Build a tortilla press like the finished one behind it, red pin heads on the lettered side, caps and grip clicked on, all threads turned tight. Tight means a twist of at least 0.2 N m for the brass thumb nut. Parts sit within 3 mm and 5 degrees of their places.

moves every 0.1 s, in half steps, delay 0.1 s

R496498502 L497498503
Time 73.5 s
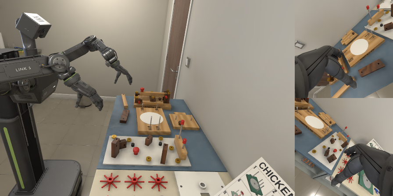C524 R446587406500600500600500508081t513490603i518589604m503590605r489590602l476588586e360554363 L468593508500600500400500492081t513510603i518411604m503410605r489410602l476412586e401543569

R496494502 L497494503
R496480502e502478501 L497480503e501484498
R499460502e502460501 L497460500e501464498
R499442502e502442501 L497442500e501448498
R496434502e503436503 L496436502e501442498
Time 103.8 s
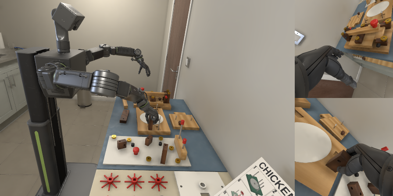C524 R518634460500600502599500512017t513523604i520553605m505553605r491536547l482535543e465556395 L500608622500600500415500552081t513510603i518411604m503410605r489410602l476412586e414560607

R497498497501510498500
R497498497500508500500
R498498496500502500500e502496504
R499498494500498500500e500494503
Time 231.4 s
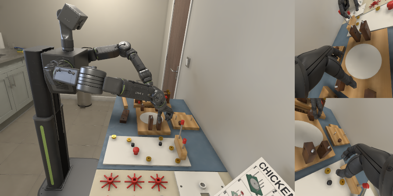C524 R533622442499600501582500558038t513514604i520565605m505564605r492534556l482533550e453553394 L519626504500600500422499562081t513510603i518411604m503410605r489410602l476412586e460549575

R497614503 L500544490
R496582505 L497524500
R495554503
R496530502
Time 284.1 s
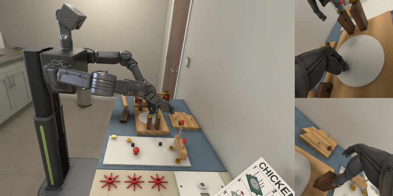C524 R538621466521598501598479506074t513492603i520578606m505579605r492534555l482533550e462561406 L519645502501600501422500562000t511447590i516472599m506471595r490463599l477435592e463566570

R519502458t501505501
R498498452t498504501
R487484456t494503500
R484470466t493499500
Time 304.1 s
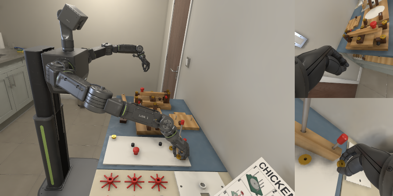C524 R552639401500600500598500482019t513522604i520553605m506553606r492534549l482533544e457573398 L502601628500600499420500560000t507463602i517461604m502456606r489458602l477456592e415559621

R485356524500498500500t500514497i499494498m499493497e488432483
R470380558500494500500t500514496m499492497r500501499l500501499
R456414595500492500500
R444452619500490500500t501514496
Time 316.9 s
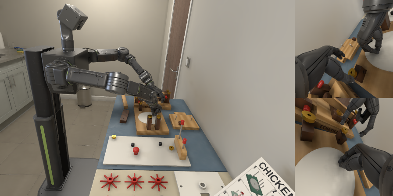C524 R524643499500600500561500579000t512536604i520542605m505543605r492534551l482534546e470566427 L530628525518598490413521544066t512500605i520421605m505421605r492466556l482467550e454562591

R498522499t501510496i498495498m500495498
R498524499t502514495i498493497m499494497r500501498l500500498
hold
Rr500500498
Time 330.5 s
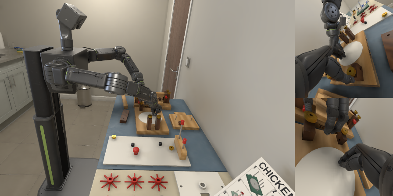C524 R525643499501600501561499579000t512538604i520540605m504541604r492536547l481535543e470567427 L505632520511598483446521582067t512500604i520421605m505421605r492466556l482467550e447562600

L540502463
L520500454t501497501
L496500451t503495501
L472500462t504496501
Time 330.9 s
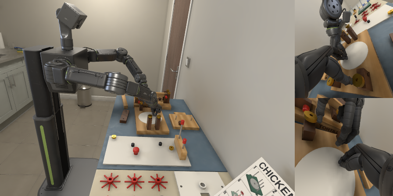C524 R525643499500600501561499579000t512538604i520540605m504541604r492536547l481535543e471567427 L510632515511598483447520582068t510501604i520421605m505421605r492466556l482467550e451564595

L457500480
L457500506t503500500
L463502529
L483502543t500502500
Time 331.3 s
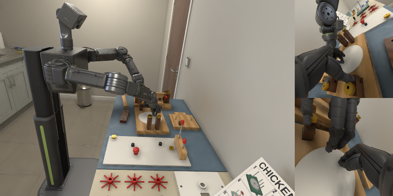C524 R525643499501600501561499579000t512538603i520540605m504541604r492536547l481535543e471567427 L504632512512598483446521582063t514497605i520421605m505421605r492466556l482467550e451562594

L505502545t498503499e477502525
L528500536t496505499e490514512
L543500520t493505499
L548500495t490502499
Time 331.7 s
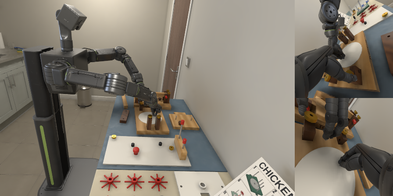C524 R525643499501600501561499579000t512538603i520540605m504541604r492536547l481535543e470568427 L504632519511598483446521582069t520503604i520421605m505421605r492466556l482467550e448563599

R495528496 L541502472t489497500
L521502455t493494500
L499500450t498494501
L474500463t501496501
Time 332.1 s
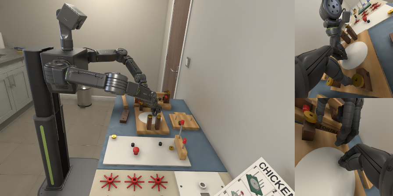C524 R525643499501600501561499579000t512538603i520540605m504541604r492536547l481535543e470567427 L510632515511598483446520582068t507502603i520421605m505421605r492466556l482467550e451565595

L460500480t503498501e499482502
R495526496 L457502506t505500501e486484517
L464502528t505502500e476492529
L483504543t505505500e473500533
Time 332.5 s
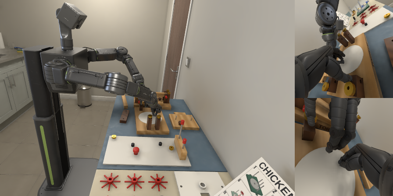C524 R525643499501600501561499579000t512538603i520540605m504541604r492536547l481535543e471567427 L504632512512598483447521582060t509493605i520421605m505421605r492466556l482467550e452562594

L505502548t503509499e477508528
L527502540t499511499
L543502523t495510498
R495528496 L548502498t490506499
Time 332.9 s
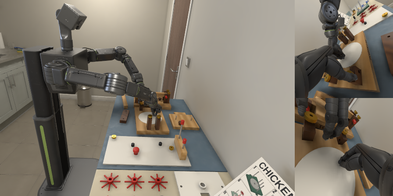C524 R525643499501600501561499579000t512538603i520540605m504541604r492536547l481535543e470567427 L504632518511598483446521582068t521502604i520421605m505421605r492466556l482467550e448562599

L543502473t489499500
L523500457t491495500
L499502450t496493500e525482466
L475500461t501493501e512480482
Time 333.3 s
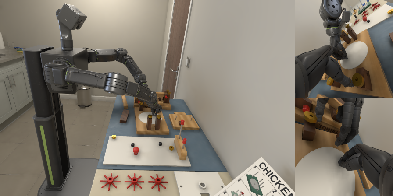C524 R525643499501600501561499579000t512538603i520540605m504541604r492536547l481535543e470567427 L510632515511598483446520582071t507505603i520421605m505421605r492466556l482467550e451564595

L458500479t504495501e496494505
R495526496 L455502505t507497501e480508528
L463502526t508501501e471506536
L485502544t507505501
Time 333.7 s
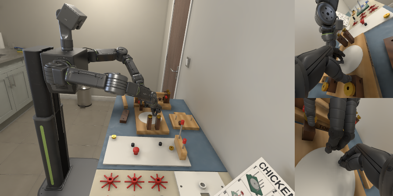C524 R525643499500600501561499579000t512538603i520540605m504541604r492536547l481535543e470567427 L504632512511598483447521582059t509493604i520421605m505421605r492466556l482467550e451563594

L505504548t504508500e478502526
L530502540t500510499e490512512
L543502523t496509499
R495528496 L547504497t492505499
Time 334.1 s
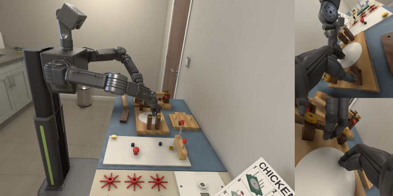C524 R525643499501600501561499579000t512538603i520540605m504541604r492536547l481535543e470567427 L505632518511598483446521582068t522502604i520421605m505421605r492466556l482467550e448563599

L543500473t490499500
L523502457t490494501
L501500449t496492501
L475500461t501492501e514474480
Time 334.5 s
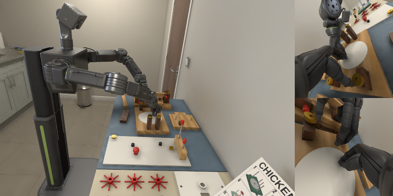C524 R525643499501600501561499579000t512538603i520540605m504541604r492536547l481535543e470567427 L510633515511598483446520582073t507506603i520421605m505421605r492466556l482467550e451565595

L458500479t505492501
R495526496 L457502506t507496501
L463502526t508501501
L485502544t507504501e475498531
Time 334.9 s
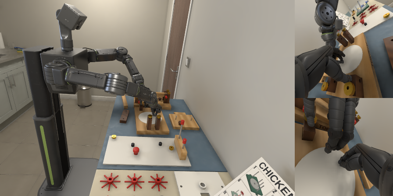C524 R525643499501600501561499579000t512538603i520540605m504541604r492536547l481535543e470567427 L504632512511598483447521582059t509493604i520421605m505421605r492466556l482467550e452562594

L502502548t504508500e476504529
L509502543t500509499
L506502533t496509499
L502502520t492506499
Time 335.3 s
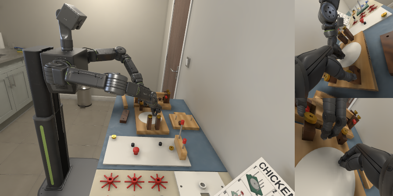C524 R525643499501600501561499579000t512538603i520540605m504541604r492536547l481535543e470567427 L503632519511598483446521582065t520499605i520421605m505421605r492466556l482467550e448563599

Lt494502500
L500500503t497499500
Lt499498500
hold
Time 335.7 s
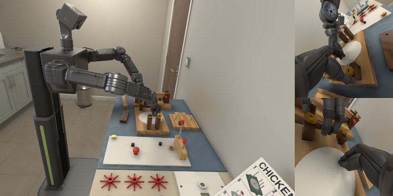C524 R525643499501600501561499579000t512538603i520540605m504541604r492536547l481535543e470567427 L503633521511598483446521582068t512502604i520421605m505421605r492466556l482467550e446563601

hold
hold
L521502494
L540502486
L547502474
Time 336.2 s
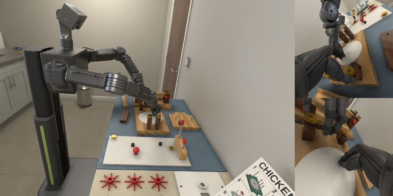C524 R525643499501600501561499579000t512538603i520540605m504541604r492536547l481535543e470567427 L505632520511598483446521582067t512500604i520421605m505421605r492466556l482467550e446563601

L540500463
L520500454t501496501
L496500451
L472500462t504496501
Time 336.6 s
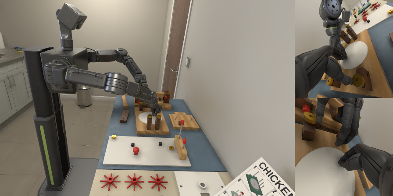C524 R525643499500600501561499579000t512538603i520540605m504541604r492536547l481535543e470567427 L510633515511598483447521582067t509501604i520421605m505421605r492466556l482467550e451565595

L458500479t505498501
L457500506t504500500
L464502528t502501500
L483502543t500502499
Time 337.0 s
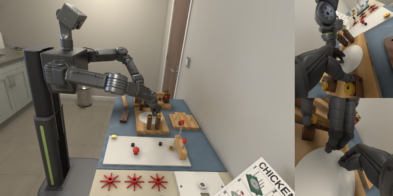C524 R525643499501600501561499579000t512538603i520540605m504541604r492536547l481535543e470567427 L504632512512598483446521582063t514497605i520421605m505421605r492466556l482467550e451563594

L505502545t498503499
L528502536t496504499
L543500520t493504499
R495528496 L548500495t490502500
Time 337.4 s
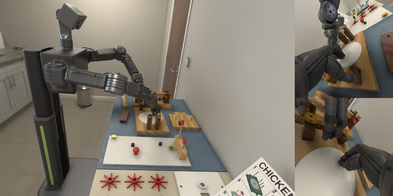C524 R525643499501600501561499579000t512538603i520540605m504541604r492536547l481535543e470567427 L504633519511598483446521582069t520503604i520421605m505421605r492466556l482467550e448562598

L541500472t489497500
L522500454t493494500
L499500450t498494501e523492469
L475500461t501496501e507492488
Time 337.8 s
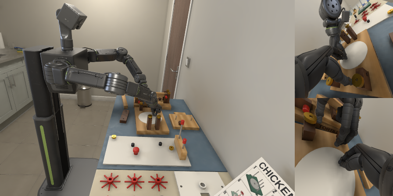C524 R525643499501600501561499579000t512538603i520540605m504541604r492536547l481535543e470567427 L510633515511598483446521582068t507501604i520421605m505421605r492466556l482467550e451563595

R495526496e501512506 L460500480t503497501e495500506
L457500506t505499500
L464500528t505502500
L483502543t504504500e473502533
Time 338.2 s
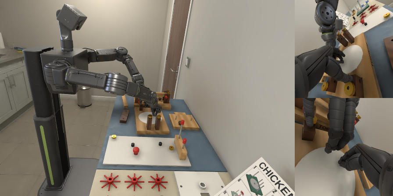C524 R525643499501600501561499579000t512538603i520540605m504541604r492536547l481535543e470567427 L504632512511598483446521582061t511495605i520421605m505421605r492466556l482467550e451562594

L505502548t501507500e477508528
L528502538t498509499
L545502521t495508499
L548502495t490504499
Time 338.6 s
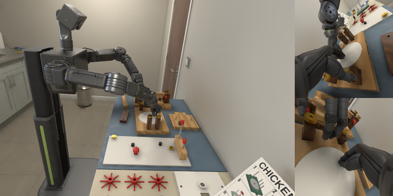C524 R525643499501600501561499579000t512538603i520540605m504541604r492536547l481535543e471567427 L504632519511598483446521582069t521502604i520421605m505421605r492466556l482467550e448563599

R495528496 L541500472t490498500
L523500457t492494500
L502498450t497493501e525482466
L490484456t501494501e517466473
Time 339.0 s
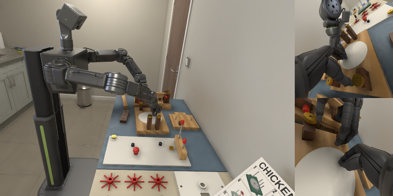C524 R525643499501600501561499579000t512538603i520540605m504541604r492536547l481535543e471567427 L510633515511598483446520582070t507503603i520421605m505421605r492466556l482467550e451565595

L485468467t504496501e510462482
R495526496 L490470481t505499500e502474494
L495480491t504500500
hold
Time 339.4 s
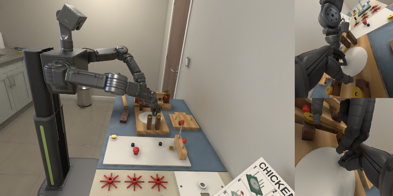C524 R525643499501600501561499579000t512538603i520540605m504541604r492536547l481535543e470567427 L508628510511598483446521582065t511499604i520421605m505421605r492466556l482467550e453560592

Lt501501500
hold
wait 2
R495510496 L502488501
R495490496 L500476500
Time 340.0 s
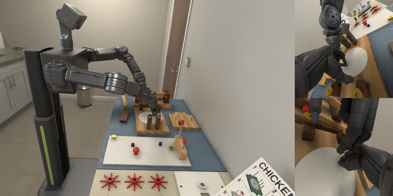C524 R525643499501600501561499579000t512538603i520540605m504541604r492536547l481535543e471567427 L508628509511598483446521582066t512500604i520421605m505421605r492466556l482467550e453559592

R495462496 L500470500
R494434498 L497474497
R494406498 L494482498
R493398499e493448486
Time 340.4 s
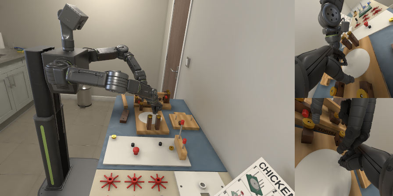C524 R525637499500600500561500579000t512539603i520541605m504541604r492536547l481535543e470564425 L508624510511598483446521582066t512500604i520421605m505421605r492466556l482467550e452557593

R496404499e493454489 L496496499
R497418500e492460491
R497440500e495474496
R498458499t501507498i498496499m501497499r500501499l500500499
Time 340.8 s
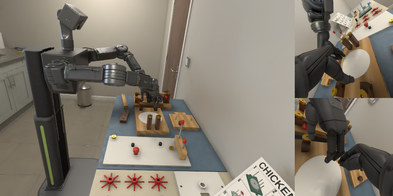C524 R524622499500600500561500579000t512539603i520541605m504541604r492536547l481535543e469555423 L508623510511598483446521582066t512500604i520421605m505421605r492466556l482467550e452557593

R498476499t501501500i499498500m501500500r499500500l501500500
Ri499498499r500499502l501499502
Rt500500499i500499499m499500500r500499503l501499503
Rr500499504l500499503
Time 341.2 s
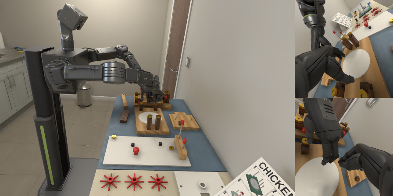C524 R524618499500600500561500579000t512537604i520541605m505542605r491535548l482535543e468553422 L508623510511598483446521582066t512500604i520421605m505421605r492466556l482467550e452557593

Rt500502499l500499503
Rt501503499l500500501
hold
Rt501503499
L494498498
L493498496
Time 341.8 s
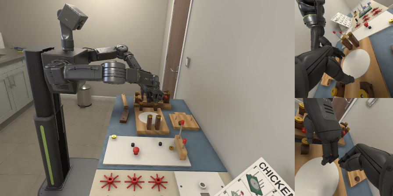C524 R525618499500600500561500579000t512536604i520540605m504542605r491535551l482534546e468553422 L508623510511598483446521582066t512500604i520421605m505421605r492466556l482467550e452557593

hold
Rt500502499 L494498498
Ri501501500
hold
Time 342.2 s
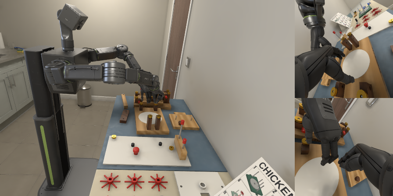C524 R525618499500600500561500579000t512536604i520540605m504542605r491535551l482534546e468553422 L508623509511598483446521582066t512500604i520421605m505421605r492466556l482467550e452557593

hold
Rm501499500
B497495500
B492488500
R495500496 B486479500
B481472500
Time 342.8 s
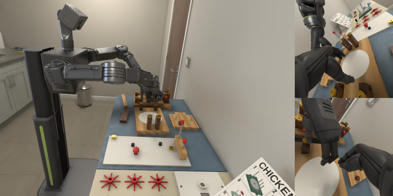C524 R524619497500600499561501579000t512536604i520540605m505542605r491535551l482534546e467553420 L507623508511598482446521582066t512500604i520421605m505421605r492466556l482467550e450557591

B477464500
B472458500
B468452500
Rm499500500 B465448500
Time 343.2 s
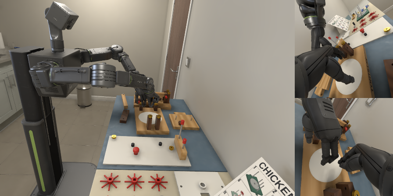C524 R515618482500600500561500579000t512536604i520540605m505542605r491535551l482534546e458553405 L498623493511598483446521582066t512500604i520421605m505421605r492466556l482467550e442557577

Ri501502501 B464444500
B462441500
Rt500502499 B460439500
B460439500
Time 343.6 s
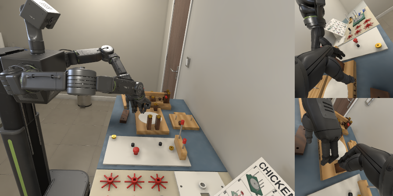C524 R501618458500600500561500579000t512536603i521541605m504542605r491535551l482534546e445553382 L484623469511598482446521582066t512500604i520421605m505421605r492466556l482467550e428557553

Ri499500500 B461441500
Rm501499499 B462443500
Ri499499499 B464446500
B467450500
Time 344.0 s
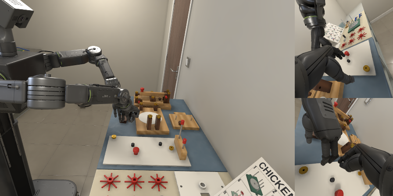C524 R486618432500600500561500579000t512536603i521542606m504542605r491535551l482534546e430553356 L469623443511598483446521582066t512500604i520421605m505421605r492466556l482467550e413557527

B471456500
B475462500
B479469500
B484476500
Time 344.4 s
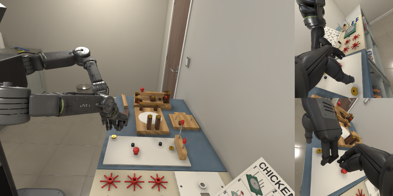C524 R475618412500600500561500579000t512536603i521542605m505542605r491535551l482534546e419553337 L458623423511598483446520582066t512500604i520421605m505421605r492466556l482467550e402557507

B490484500
Ri499498500 B495492500
hold
hold
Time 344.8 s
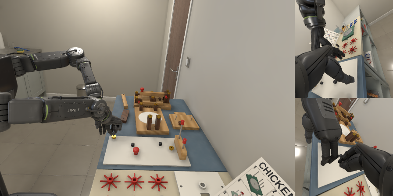C524 R470618405500600500561500579000t512536603i521542605m505542605r491535551l482534546e414553329 L453623415511598483446520582066t512500604i520421605m505421605r492466556l482467550e398557500

hold
hold
R495496496
hold
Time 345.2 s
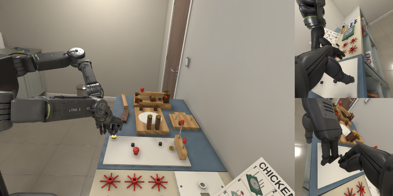C524 R471619406500600500561500580000t512536603i520541605m505542605r491535551l482534546e414553329 L454623416511598483446521582066t512500604i520421605m505421605r492466556l482467550e398557500

hold
hold
hold
Rt500502499
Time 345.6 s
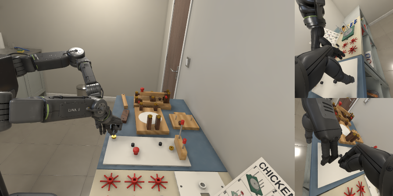C524 R471618405500600500561500579000t512536603i520541605m505542605r491535551l482534546e414553329 L454623416511598483446521582066t512500604i520421605m505421605r492466556l482467550e398557500

Rm499500500
Ri499498499
Lt500499500i500501500m500501500
Rm500499500 L500502513503494500500
L505506532508488499500
L512512567515476497500
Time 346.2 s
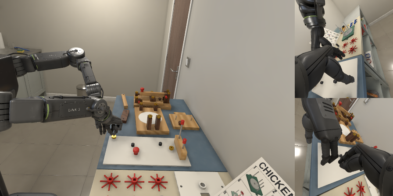C524 R471618405500600500561500579000t512536603i520541605m504542605r491535551l482534546e414553329 L454623416511598483446520582065t512499604i520422605m505422605r492466556l482467550e398557500

L520516599524466496500
L527522625529456493500
L531524639535450492500
Rm501499499 L533526646538448492500e472508531
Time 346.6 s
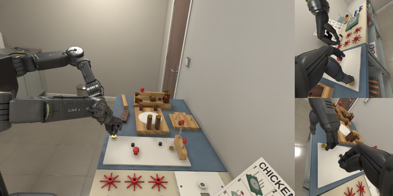C524 R471618405500600500561500579000t512536603i520541605m504542605r491535551l482534546e414553329 L457626430515599496433513574064t512499604i520422605m505422605r492466556l482467550e394557505

L535526650538446492500e479506522
L536528651538446492500
L536528651538446492500
L535530653539446493500
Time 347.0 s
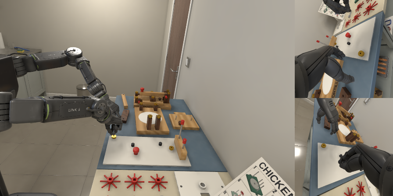C524 R471618405500600500561500579000t512536603i520541605m505542605r491535551l482534546e414553329 L464630455517597520415504552064t512499604i520422605m505422605r492466556l482467550e389558510

L535528650538446495500e508514494
L534526642536448494500e518516484
L531524629533454494500e521518481
L526528607528462494500e522524479
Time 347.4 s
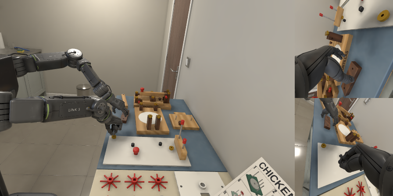C524 R471618405500600500561500579000t512536603i520541605m505542605r491535551l482534546e414553329 L470635481510590543403499525064t512499604i520422605m505422605r492466556l482467550e390561510

L520534583522470495500e523530478
L511536553515480497500e520528482
L504532527e511532486
L501522508e506526492
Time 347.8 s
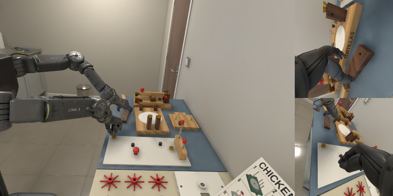C524 R471618405500600500561500579000t512536603i520541605m505542605r491535551l482534546e414553329 L474640497503583556400500506064t512499604i520422605m505422605r492466556l482467550e392565507

Le504516495
hold
hold
hold
